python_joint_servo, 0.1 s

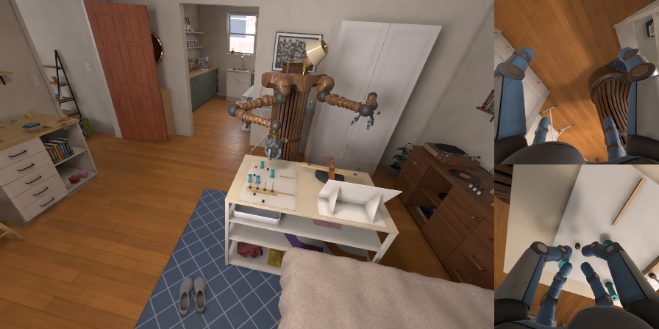R joints 97 79 -105 134 73 -87 93, 391 -450 935, 0 1 -100, 59 -81 0, 33, tips 0 -26 179, 26 0 179, 0 26 179, -26 0 178. L joints 6 87 85 126 -91 -95 30, 250 664 1080, 0 0 -100, 95 -31 0, 195, tips 0 110 179, 110 0 179, 0 -110 179, -110 0 179. Torso joints 354. Base. Camera 1699 -1247 1790, -78 34 -53, 37 93 6
right.servo_j([1.686, 1.387, -1.825, 2.338, 1.276, -1.527, 1.621])
right.gripper.move(0.033)
right.move_thumb(0.000, -0.026, 0.179)
right.move_index(0.026, 0.000, 0.179)
right.move_middle(0.000, 0.026, 0.179)
right.move_ring(-0.026, 0.000, 0.178)
left.servo_j([0.109, 1.513, 1.484, 2.194, -1.588, -1.662, 0.526])
left.gripper.move(0.195)
left.move_thumb(0.000, 0.110, 0.179)
left.move_index(0.110, 0.000, 0.179)
left.move_middle(0.000, -0.110, 0.179)
left.move_ring(-0.110, 0.000, 0.179)
torso.move(0.354)
base.move(0.000, 0.000, 0.000)

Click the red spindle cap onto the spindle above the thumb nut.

right.servo_j([1.769, 1.412, -1.847, 2.319, 1.281, -1.498, 1.488])
right.gripper.move(0.032)
left.servo_j([0.107, 1.512, 1.484, 2.193, -1.588, -1.662, 0.529])
